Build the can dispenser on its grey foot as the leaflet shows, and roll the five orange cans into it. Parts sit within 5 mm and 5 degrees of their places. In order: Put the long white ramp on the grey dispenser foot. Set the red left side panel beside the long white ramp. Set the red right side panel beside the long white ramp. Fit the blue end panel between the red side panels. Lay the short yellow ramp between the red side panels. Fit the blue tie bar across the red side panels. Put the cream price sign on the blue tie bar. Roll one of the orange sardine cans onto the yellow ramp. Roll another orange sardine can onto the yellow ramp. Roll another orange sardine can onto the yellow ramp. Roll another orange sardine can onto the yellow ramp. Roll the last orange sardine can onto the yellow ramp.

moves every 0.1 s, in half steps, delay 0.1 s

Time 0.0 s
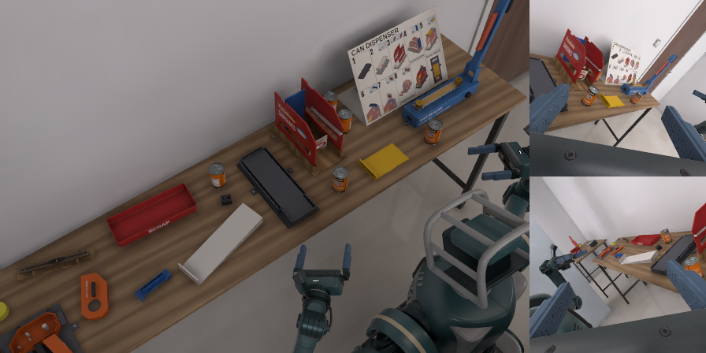C555 R634806476400506496498531595110e692877491 L528817419521507598592465483110e506884346

hold
R500496500 L500496500
R500488500e500488500 L500488500e500488500
R500478500e498478501 L500478500e502478499
R500466500e498466499 L500466500e502468501
R500456500e500456500 L500458500e500458500
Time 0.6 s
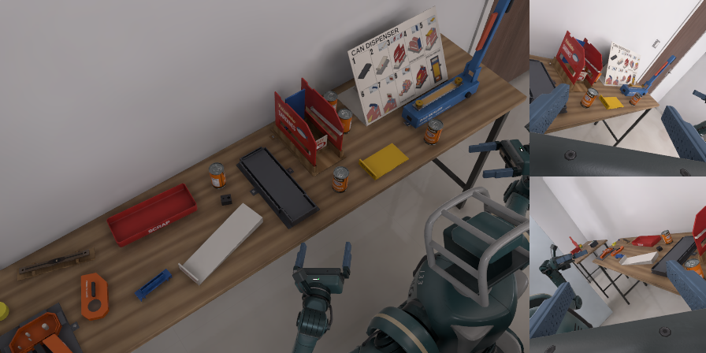C555 R634803476400506496498531595110e692874491 L528814419521507598592465483110e506882346

R500446500e505446503 L500446500e494446500
R500446500e507444502 L500446500e491444498
R500452500e504452501 L500450500e496450499
R500456500e500458500 L500456500e500456500
R500458500e498458501 L500456500e502458499
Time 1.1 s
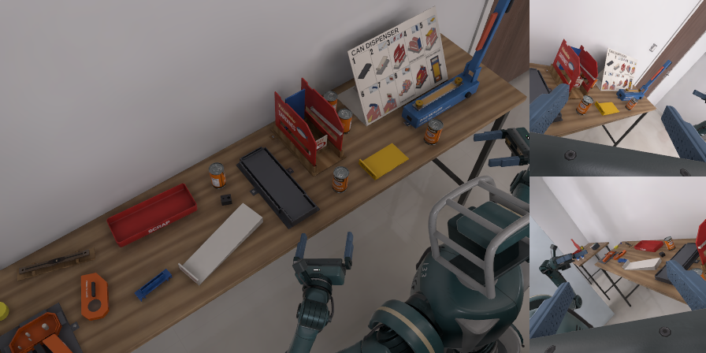C555 R634790476400506496498531595110e693862492 L528800419521507598592465483110e505869345

R500456500e500456500 L500456500e500458500
R500458500e500458500 L500460500e502460499
R500458500e500458500 L500458500e500458500
R500460500e498462499 L500460500e502460499
R500456500e500456500 L500456500e500456500
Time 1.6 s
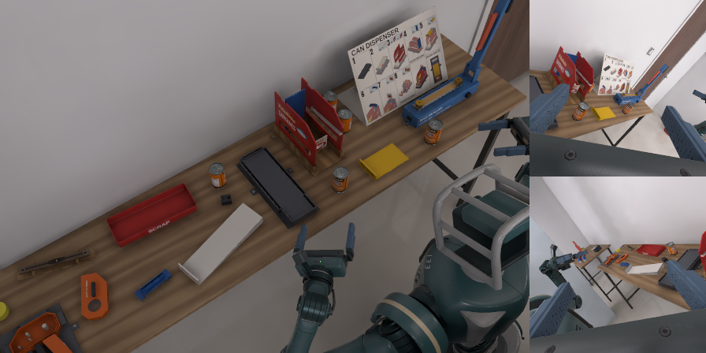C555 R634779476400506496498531595110e693850492 L528789419521507598592465483110e505858345

R500456500e500456500 L500456500e500456500
R500456500e500456500 L500456500e500456500
R500458500e500458500 L500458500e500458500
R500460500e498460501 L500460500e502460501
R500460500e498460499 L500460500e502460501
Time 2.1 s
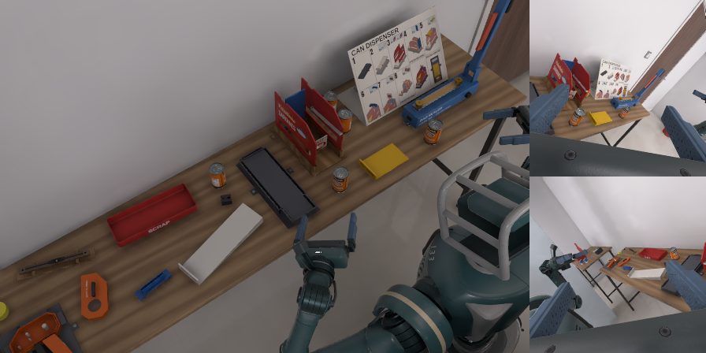C555 R634767476400506496498531595110e693839492 L528778419521507598592465483110e505846345

R500458500e498458499 L500458500e502458499
R500460500e498460499 L500460500e504460501
R500468500e493470498 L500468500e509470502
R500480500e493482498 L500480500e507482502
hold
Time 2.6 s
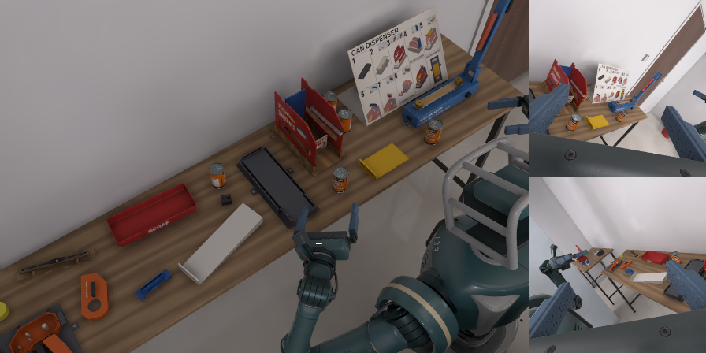C555 R634758476400506496498531595110e692829491 L528768419521507598592465483110e506836346

hold
hold
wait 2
B501500500
B506503498
B516507495
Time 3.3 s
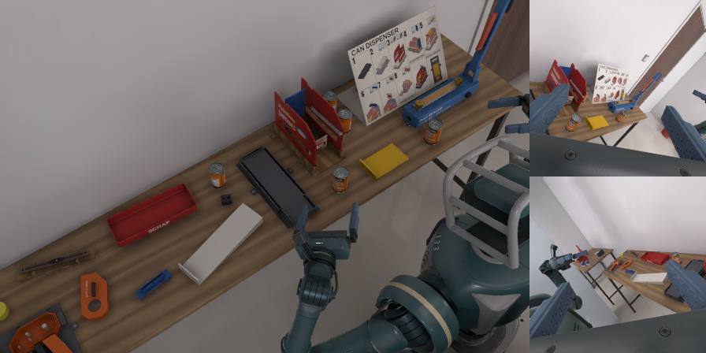C555 R634758476400506496498531595110e691828491 L528768419521507598592465483110e506836346

B529512492
B540516490
B549520487
B555523485
B560525484
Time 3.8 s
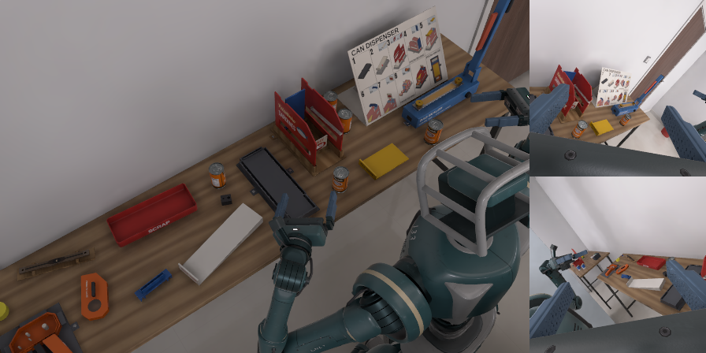C555 R622757483400506499501531595110e679828497 L514768429524507597592465480110e490836357

B563526484
B563525483
B561524483
B556523485
B550521487
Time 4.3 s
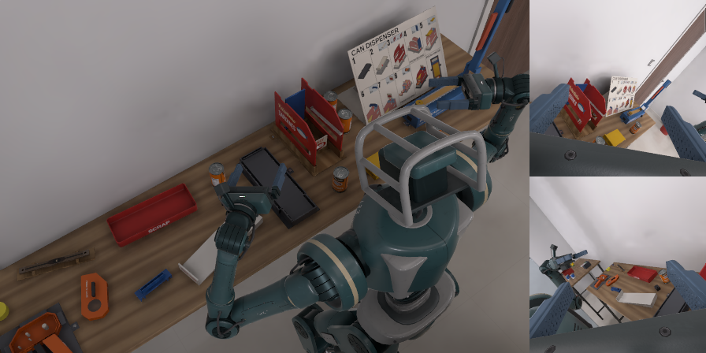C555 R596758499400506505507531595110e655828509 L485768451530507595590465475110e458836380

B542517489
B532513491
B520508494
B509504497
hold
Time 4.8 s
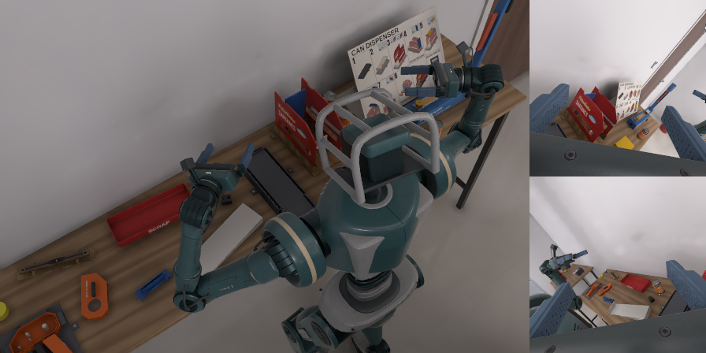C555 R581758509401506508510531595110e640828517 L468768466533507594589465471110e438836396

hold
hold
hold
hold
hold
R486510515499502496500 L501520502497502503500
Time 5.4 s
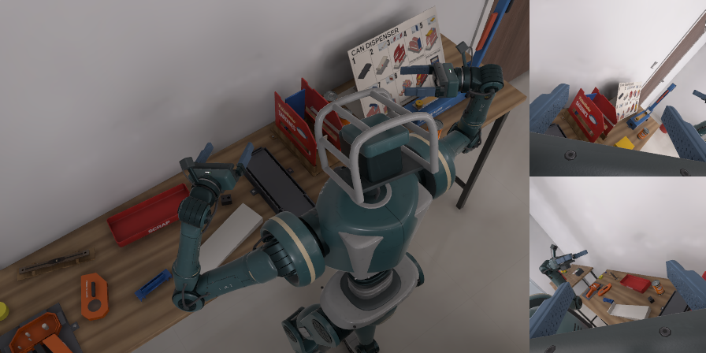C555 R581757509401506509510531595110e640828517 L468768466533507594589465471110e438836396

R468522532498506494500 L499542504494506508500
R447538553499510488500 L497572509489510514500
R432550568497512484496 L495594512486514517500
R420560576497516482500 L496616514483516522500
R416568581496518480491 L494626514480516525500
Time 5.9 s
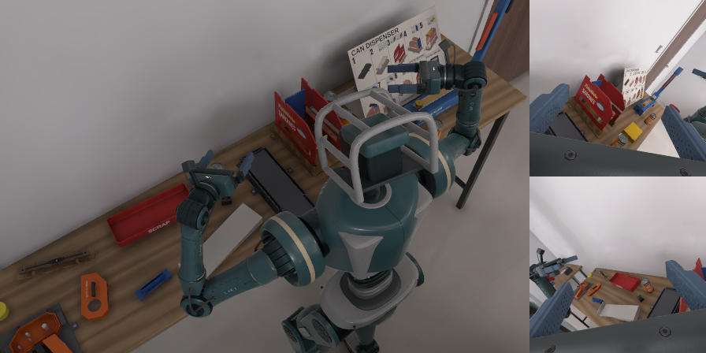C555 R571764519402514514518531593106e640830515 L468781468538516591590471468110e444843394

R413574580496520478500 L494632514478518525500
R416576577495520476486 L494630514478518525500
R422574567495520476500 L493622512482516522500
R428570561496518478500 L493612511483514522500e529516477
R438566552496518480481 L494598508485514519500e520510484
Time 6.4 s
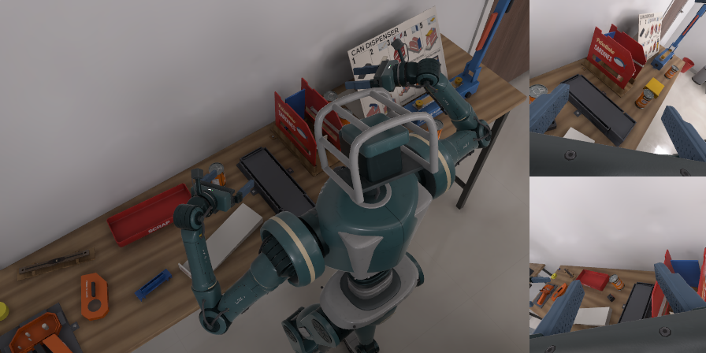C555 R549783539410534529539529588084e646822515 L466814471545540579589483458110e456852386

R450558544497516484500e495442531 L494582508486512517500e511504486
R457550538498514486500e452504543 L494572508487510514500e507500488
R456548534498514486481e425542549 L494570508487508514500e505500490
R445562541496518480500e405546553 L494588508486510517500e505500488
R434582546496522474479e389544554 L492610509483514520500e505502490
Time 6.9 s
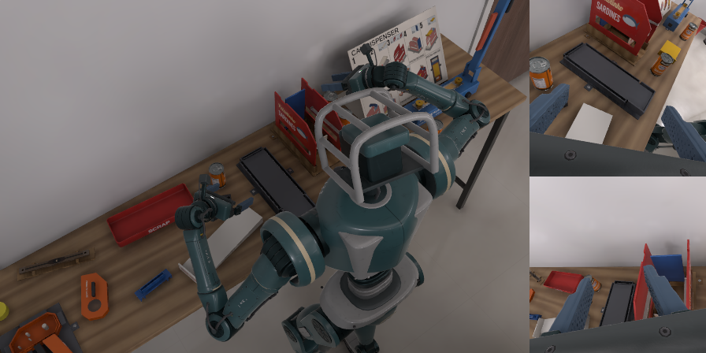C555 R535798550421548539554524581056e641814524 L465836473546556568586490450110e459854382

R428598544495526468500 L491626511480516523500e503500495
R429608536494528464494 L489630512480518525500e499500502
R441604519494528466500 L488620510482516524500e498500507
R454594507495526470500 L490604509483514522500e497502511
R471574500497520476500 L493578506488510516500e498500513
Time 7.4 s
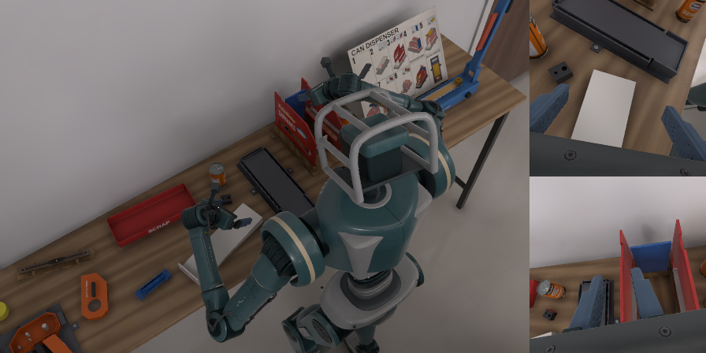C555 R518823559447568551575509566032e611824534 L463867476542575551579497439110e460854382

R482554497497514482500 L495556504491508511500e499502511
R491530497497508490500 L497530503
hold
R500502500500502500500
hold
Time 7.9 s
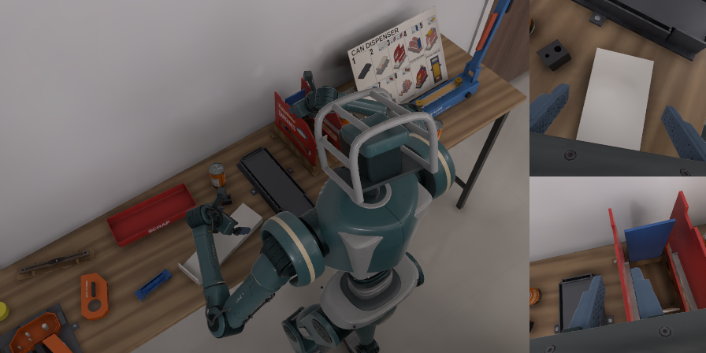C555 R513835558463575554583500556032e600827534 L462880477539582543575499434110e460855384

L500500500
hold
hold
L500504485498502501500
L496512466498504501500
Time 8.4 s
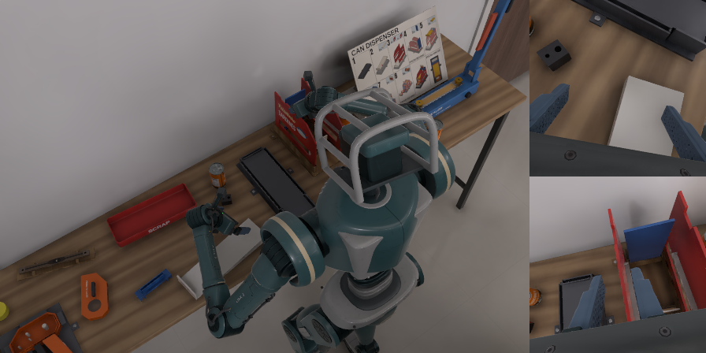C555 R513835558463575555583500556032e600827534 L462880477539582543575499434110e460855384

L493520440501508502500
L493528421500510500500
L491536419500510500500
L491542434500510500496
L491544457
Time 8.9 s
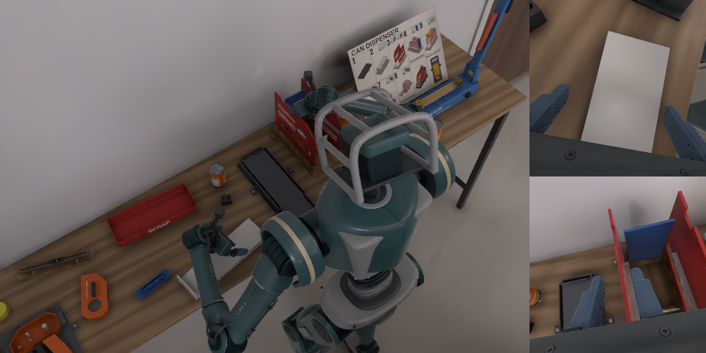C555 R513835558463575555583500556032e600827534 L460887460541582540570499429110e462851370

R500500500 L496542478500502500460
L498528494500500500460
L498512501498500501460e507508504
L499502502498500501490
L499502502498500501490
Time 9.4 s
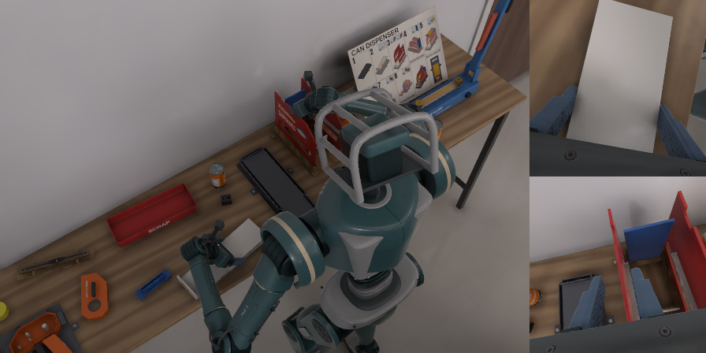C555 R513835558463575555583500556032e600827534 L459893456542582539568500427089e464850365

L500502500498500501490
L500502500
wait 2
L500482500
L501460502498496501500
L501436510500484500500
L508426519500468500500
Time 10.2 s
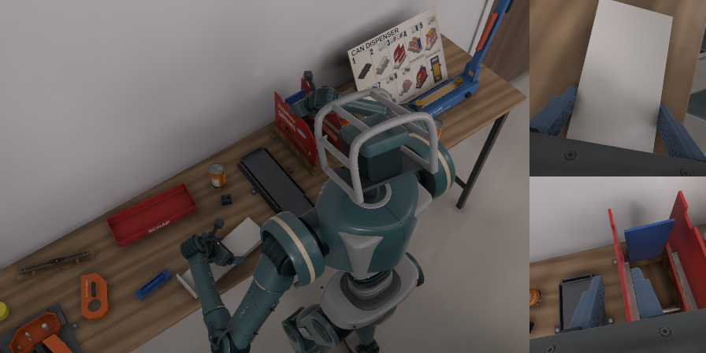C555 R513835558463575555583500556032e600827534 L459890456541582539569499428089e464849365

L518430539500454500500e519518509
L531446562500446500500e529536535
L544470587500444500500e534550565
L553490603500448500500e541558590
L560500610500450500500e553558607
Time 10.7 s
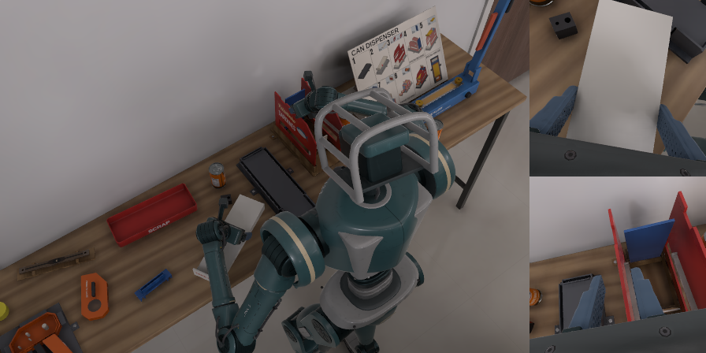C555 R513835558463575555583500556032e600827534 L465875469522583552592500461089e468855371

L559502608500454500500e560550612
L552500593500458500500
L544500579500464500500e533518582
L538498572501468502500e450484569
L535498569501468502500e374448575
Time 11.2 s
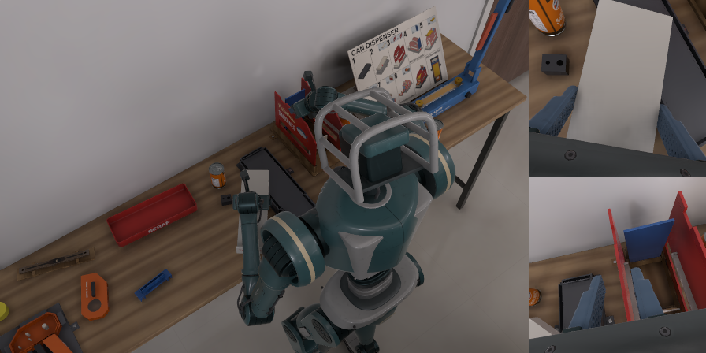C555 R513835558463575555583500556032e600827534 L478874494501582557600499500089e480866398

L529500564498468501500e358422592
L529502564498466499500e395418610
L528502560498456501500e431414627
L524502553500442500500e470420632
L526508546501444502500e504440613
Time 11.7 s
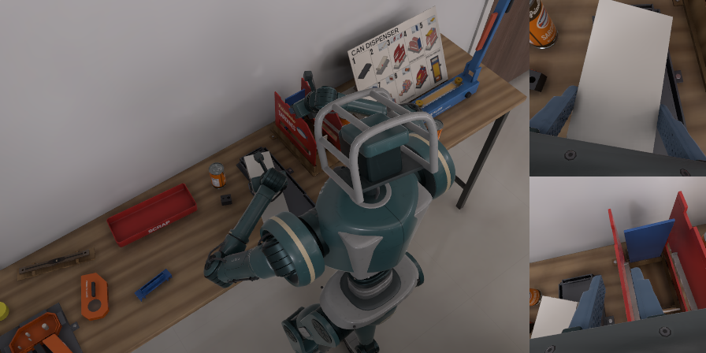C555 R513835558463575555583500556032e600827534 L488875512483582554595500530089e454849423

L536518537500462500500e529468585
L538524529500480500500e533486555
L534524523e527494534
L523516514e516496518
hold
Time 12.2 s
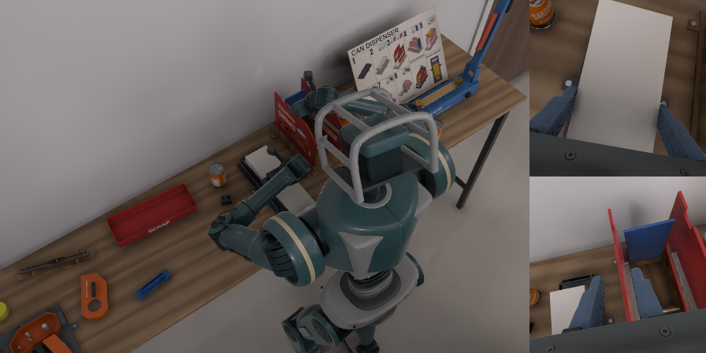C555 R513835558463575555583500556032e600827534 L496879522467582547582501557089e459840444

L502500501
hold
hold
L490500507502500501500e490490503
L475502516504500501500e479476506
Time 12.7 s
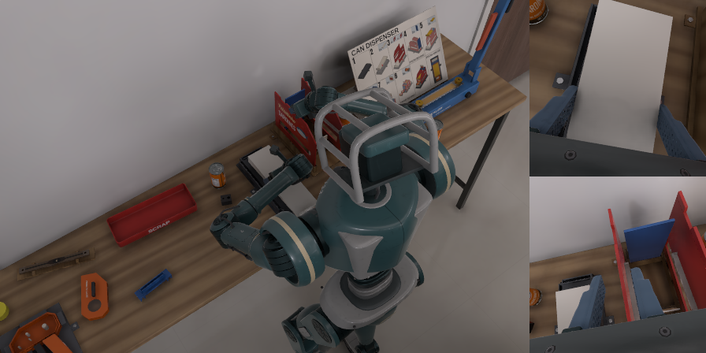C555 R513835558463575555583500556032e600827534 L497880522468582547583500556089e460840445

L469506522505500503500e476468509
L473510521e480470510
L481512514502500501500e486476508
L490516507e492484507
L498516501e495490506
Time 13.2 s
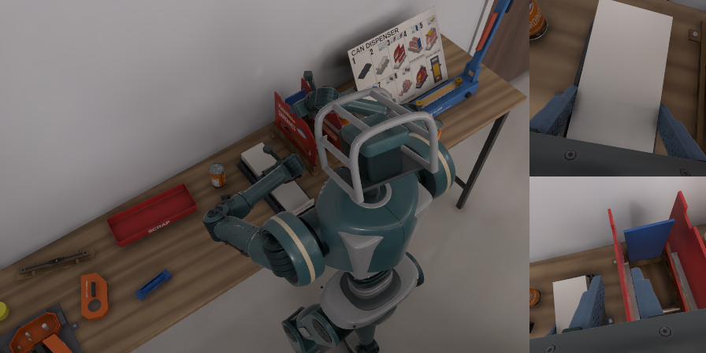C555 R513835558463575555583500556032e600827534 L491883527466580550583500556089e456834447

L503512497e497492505
L503510497498500499500e498490507
L501514498495500497500e498488507
L501516498493500498500e500492506
hold
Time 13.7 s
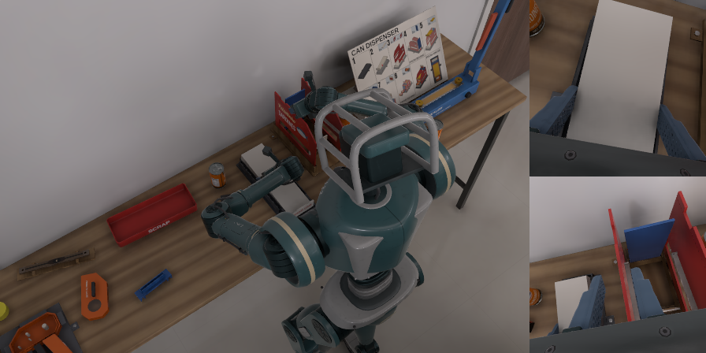C555 R513835558463575555583500556032e600827534 L491885527467580551583498556089e454831448

hold
hold
L503506495496500499500
L505500494500500500500e495488506
L505500494500500500500e494484508
L503502497498500499500e498486509
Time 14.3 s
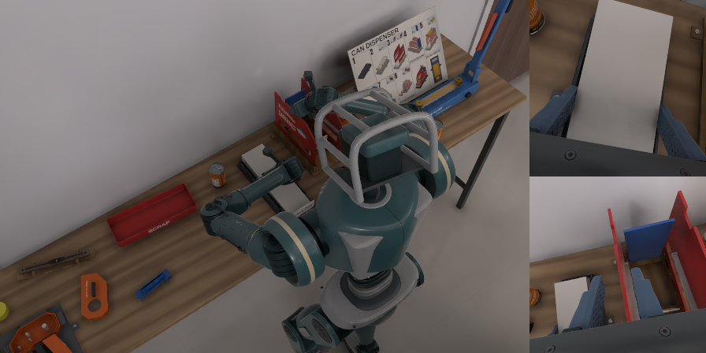C555 R513835559463575555583500556032e601827534 L492885526468580550583498556089e454829449

L502502499e499492504
hold
hold
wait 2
R495520512
R488542522499500498500
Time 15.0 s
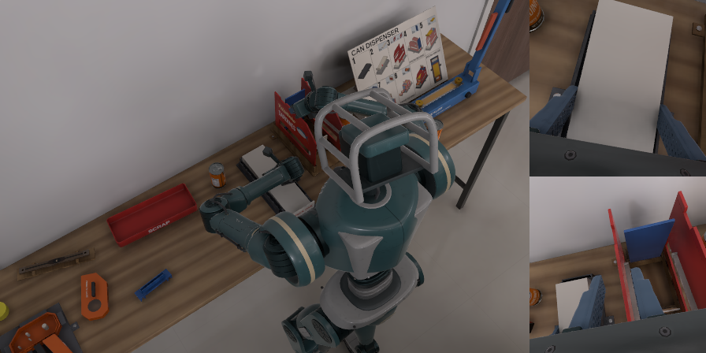C555 R513835558463575555583500556032e600827534 L492886526468581549583499556089e453827450

R488564524
R492570515499500498488
R498560507 L502500499
R501544502500500500474 L502502501500498500515
R500524500
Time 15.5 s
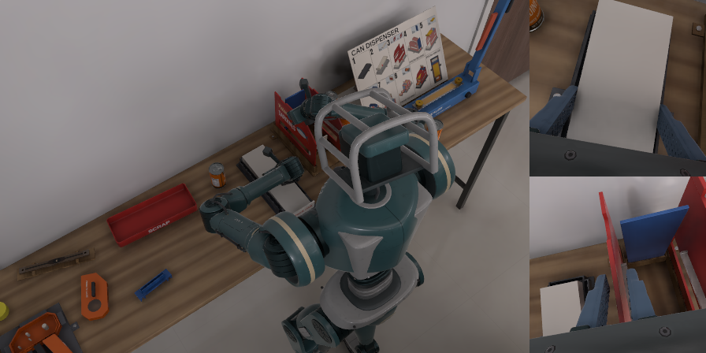C555 R511849563465576554583499556020e602831531 L492886526468581549583499556089e453827450

hold
hold
hold
L500502500
hold
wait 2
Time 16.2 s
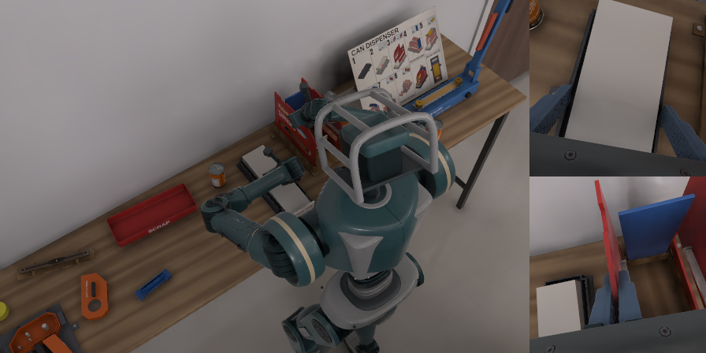C555 R511852563464576554583499556005e602832531 L492886526468581549583499556104e454827451

L503478495
R500498500 L502454491
R500482500 L487440477499500498500
R500462500 L469444457
R495444497 L438464433498498499500
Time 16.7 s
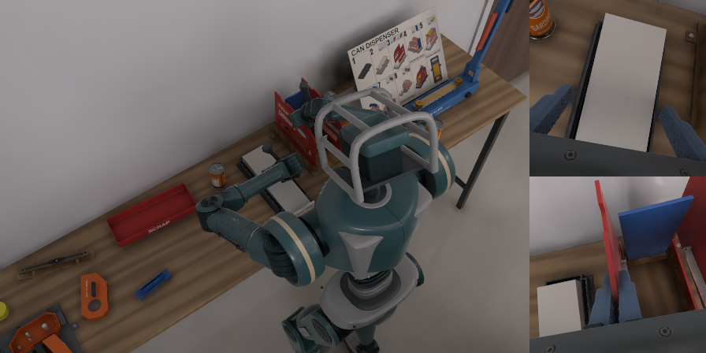C555 R511850563464576554583499556005e602832531 L491877523468581549582498556104e451825450

R490442486502498499500 L414486415
R467450460 L401498406498496501500e423474394
R444462431e437474514 L401498404498496501500e431468387
R430468410e423448523 L401498406498496499500e441466380
R426468405e414426526 L401498406498496499503e453464370
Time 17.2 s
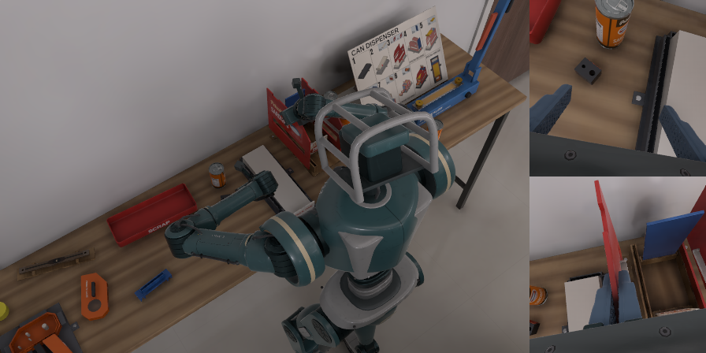C555 R503838553464576555583498556005e593827534 L469873500468582547581499558104e433818427

R421474402498500499500e405416516 L401498406498496499500e465458367
R419484403495500497500e399412505 L403496406498496499500e479454364
R418488405495500497500e397418491 L403496406498496499500e493450364
R423494410e404430478 L401496404
R448518436e437468479 L401496404498496501500
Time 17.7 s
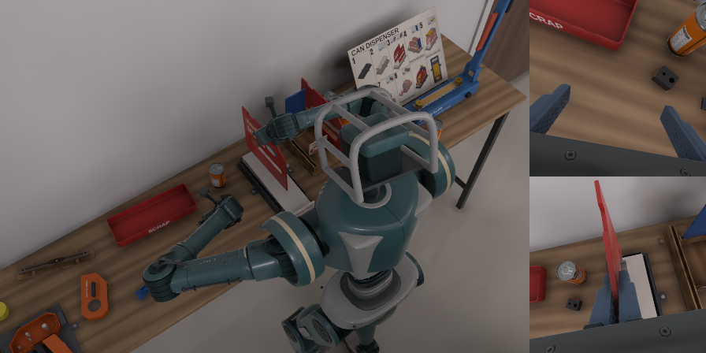C555 R482833528465578553583499556005e568807536 L444873476468584544579499561107e425807392

R476546468498498501500e473508485 L403496404498496499500
R494556493e498526494 L403496406498496499500
R501548502 L401494406498496499500
R501526502 L403494404498496499500
L405496405498496501503
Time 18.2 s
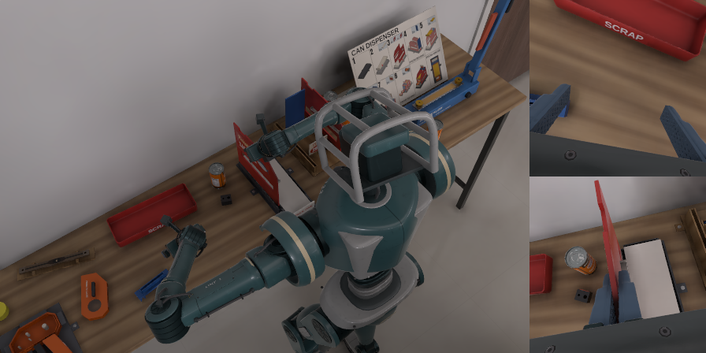C555 R477844522465578552582500557005e560806533 L419872451467585541578499563107e434794362

L409496410498496501500
L418496420
L436496440498498501500
L458498458
L479498479
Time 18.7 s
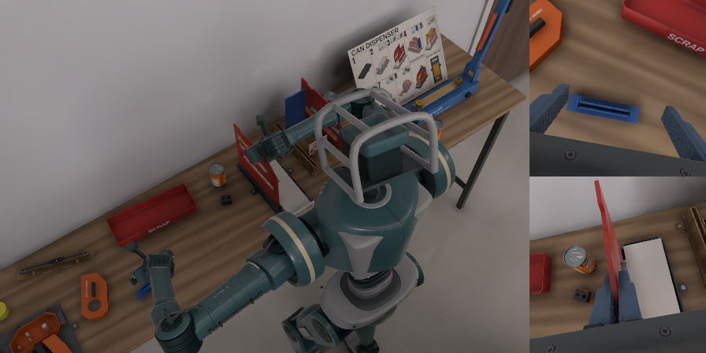C555 R477844522465578552582500557005e560807533 L399871431467586539576500565110e442787350

hold
hold
hold
R502498499500502500500
R507498502
R507502504
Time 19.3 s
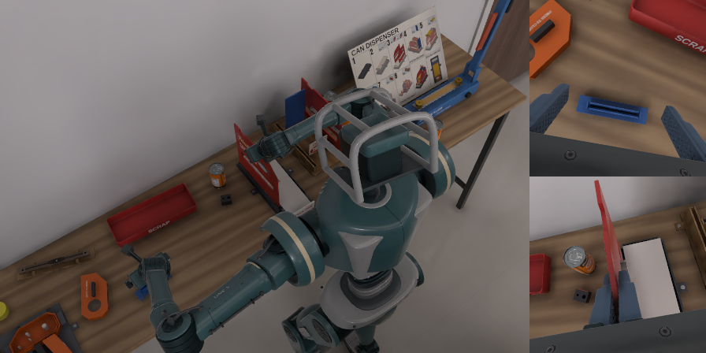C555 R477844522465578552583500556005e560807533 L397871429466586539576501565110e443786349

R506506505
R501510502
R498510501
R500510500
R501508498502500501500
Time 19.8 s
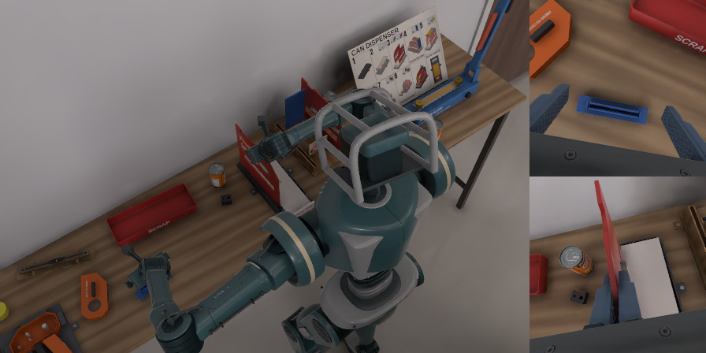C555 R478846523465578552583500556005e561807533 L397871429466586539576501565110e443786349

R503508495
R503508495502500501500
R503508495502500501500
R503508497502500501500
R503510497502500501500
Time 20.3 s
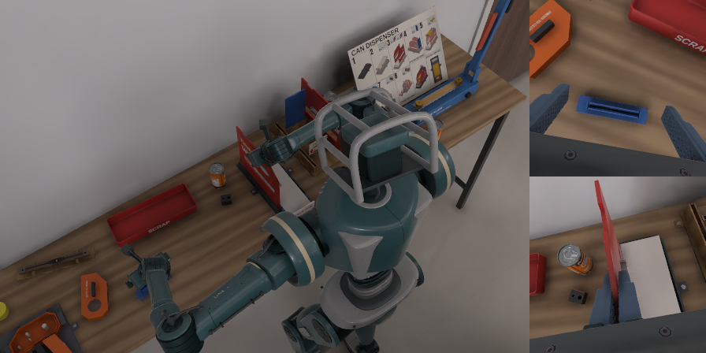C555 R478849522464576554583500556005e561809533 L397871429466586539576501565110e443786349

R501510498
R499510498
R500510500
R500508500
hold
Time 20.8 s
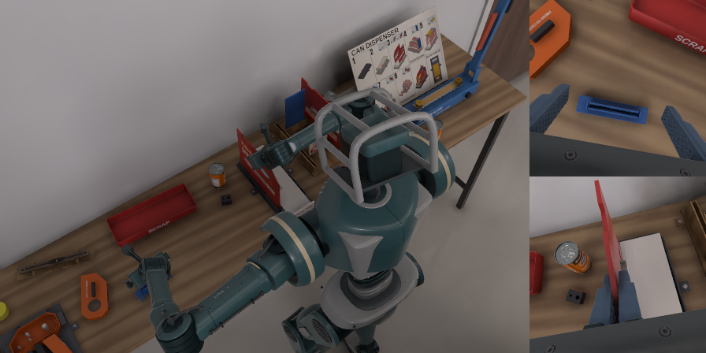C555 R479852521464576555583499556005e561810532 L397871429466586539576501565110e443786349

R500500500
hold
hold
R500500500500500500515
hold
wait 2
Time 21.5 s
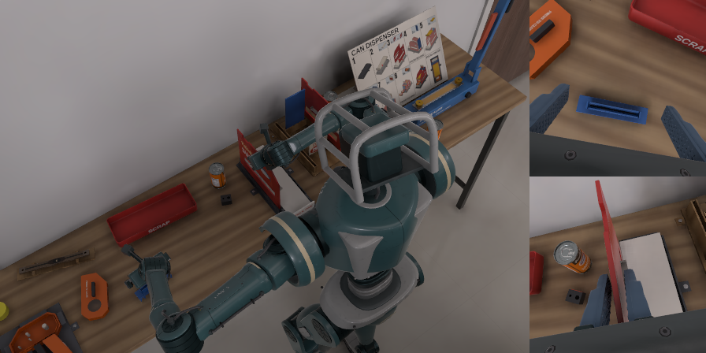C555 R479852521464576555583499556020e561811532 L397871429466586539576501565110e443786349

R503490497
R508470491
R511446488
R517428489e500444513
R528418510e519426523
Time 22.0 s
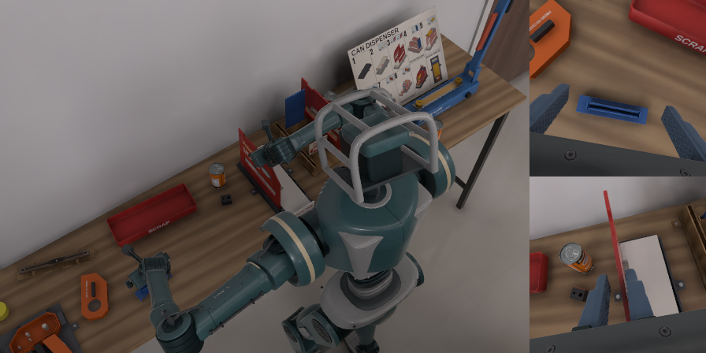C555 R480844520464576554583500556020e561808533 L397871429466586539576501565110e443786349

R545420545
R561440574500500500504
R576470588
R585496592500500500507
R588508593
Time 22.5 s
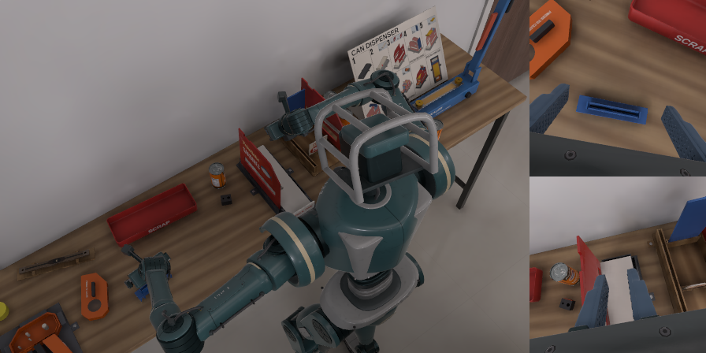C555 R495829535463575554583500556027e577796540 L397871429466586539576501565110e443786349

R590512592500500500503
R591514590e625502494
R593514589e623496485
R593514589e614494477
R591516584
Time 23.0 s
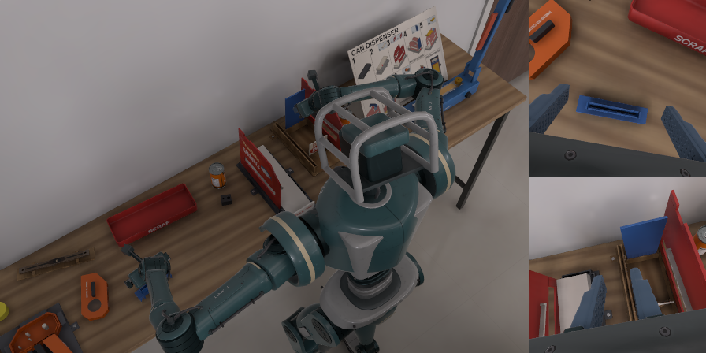C555 R519832559463575554583500556030e609797541 L397871429466586539576500565110e443786349

R587512574
R572510560500500500503
R552508543
R530506524
R514502511
